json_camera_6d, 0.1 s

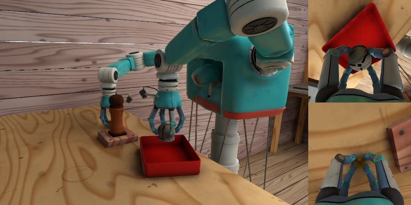R -198 91 1005, -1 97 23, -66 17 -73, 20, tips 0 -16 123, 17 0 123, 0 17 123, -17 0 123. L 40 86 698, -1 97 23, -27 -22 94, 50, tips 0 33 123, 33 0 123, 0 -31 123, -31 0 123. Camera 349, 1 -97 -24
{"right": {"position": [-0.198, 0.091, 1.005], "rotation": [0.747, 0.160, -0.645, -0.665, 0.169, -0.728], "gripper": 0.020, "thumb": [0.000, -0.016, 0.123], "index": [0.017, 0.000, 0.123], "middle": [0.000, 0.017, 0.123], "ring": [-0.017, 0.000, 0.123]}, "left": {"position": [0.040, 0.086, 0.698], "rotation": [-0.964, 0.050, -0.262, -0.267, -0.222, 0.938], "gripper": 0.050, "thumb": [0.000, 0.033, 0.123], "index": [0.033, 0.000, 0.123], "middle": [0.000, -0.031, 0.123], "ring": [-0.031, 0.000, 0.123]}}

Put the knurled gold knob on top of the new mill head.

{"right": {"position": [-0.197, 0.054, 0.996], "rotation": [0.770, 0.160, -0.618, -0.638, 0.170, -0.751], "gripper": 0.005, "thumb": [0.000, -0.003, 0.116], "index": [-0.004, 0.000, 0.112], "middle": [0.000, -0.004, 0.112], "ring": [0.002, 0.000, 0.113]}, "left": {"position": [0.040, 0.086, 0.698], "rotation": [-0.964, 0.050, -0.262, -0.267, -0.222, 0.938], "gripper": 0.036, "thumb": [0.000, 0.015, 0.116], "index": [0.008, -0.005, 0.113], "middle": [0.001, -0.008, 0.115], "ring": [-0.009, -0.005, 0.115]}}
